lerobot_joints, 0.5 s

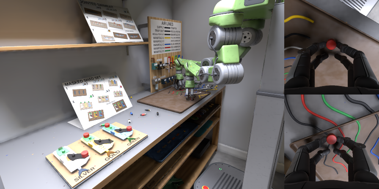R joints 7 34 31 31 140 118 -33, 646 -268 21, 0 0 -100, -97 24 0, 22, tips 19 -18 146, 18 19 146, -18 12 143, -18 -12 143. L joints -39 -18 85 31 42 -122 19, 409 -74 21, -1 0 -100, -47 89 0, 23, tips 18 18 147, 18 -21 147, -18 -16 146, -18 16 146. Torso joints 669. Base. Camera -224 999 439, 71 -64 -29, -68 -73 -6
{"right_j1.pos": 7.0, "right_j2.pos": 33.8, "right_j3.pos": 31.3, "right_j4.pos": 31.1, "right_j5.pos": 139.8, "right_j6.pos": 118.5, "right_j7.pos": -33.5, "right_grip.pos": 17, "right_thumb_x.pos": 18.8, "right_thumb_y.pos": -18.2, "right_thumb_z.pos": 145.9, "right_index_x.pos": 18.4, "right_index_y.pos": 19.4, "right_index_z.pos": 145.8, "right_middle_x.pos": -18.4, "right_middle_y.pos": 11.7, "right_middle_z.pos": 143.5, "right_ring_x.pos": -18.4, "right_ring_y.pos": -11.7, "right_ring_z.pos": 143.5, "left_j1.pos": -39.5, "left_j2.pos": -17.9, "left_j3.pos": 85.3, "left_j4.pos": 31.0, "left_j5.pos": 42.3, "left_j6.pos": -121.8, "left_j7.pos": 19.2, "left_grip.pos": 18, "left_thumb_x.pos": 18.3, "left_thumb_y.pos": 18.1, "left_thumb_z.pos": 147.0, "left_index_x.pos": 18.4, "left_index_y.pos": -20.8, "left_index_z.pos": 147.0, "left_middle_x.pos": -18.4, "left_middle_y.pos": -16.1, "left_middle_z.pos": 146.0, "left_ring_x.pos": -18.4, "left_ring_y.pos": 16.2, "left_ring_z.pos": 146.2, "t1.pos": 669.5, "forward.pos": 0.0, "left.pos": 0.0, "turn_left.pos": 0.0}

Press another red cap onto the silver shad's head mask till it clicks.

{"right_j1.pos": 7.0, "right_j2.pos": 33.6, "right_j3.pos": 31.6, "right_j4.pos": 31.1, "right_j5.pos": 139.7, "right_j6.pos": 118.8, "right_j7.pos": -33.6, "right_grip.pos": 3, "right_thumb_x.pos": 18.8, "right_thumb_y.pos": -3.9, "right_thumb_z.pos": 140.7, "right_index_x.pos": 18.4, "right_index_y.pos": 0.2, "right_index_z.pos": 138.7, "right_middle_x.pos": -18.4, "right_middle_y.pos": 1.2, "right_middle_z.pos": 139.9, "right_ring_x.pos": -18.4, "right_ring_y.pos": -1.3, "right_ring_z.pos": 139.9, "left_j1.pos": -39.5, "left_j2.pos": -17.8, "left_j3.pos": 85.4, "left_j4.pos": 30.9, "left_j5.pos": 42.4, "left_j6.pos": -121.9, "left_j7.pos": 19.3, "left_grip.pos": 4, "left_thumb_x.pos": 18.3, "left_thumb_y.pos": 1.7, "left_thumb_z.pos": 140.9, "left_index_x.pos": 18.4, "left_index_y.pos": 2.0, "left_index_z.pos": 138.3, "left_middle_x.pos": -18.4, "left_middle_y.pos": 0.3, "left_middle_z.pos": 139.3, "left_ring_x.pos": -18.4, "left_ring_y.pos": -0.5, "left_ring_z.pos": 139.4, "t1.pos": 669.5, "forward.pos": 0.0, "left.pos": 0.1, "turn_left.pos": 0.0}
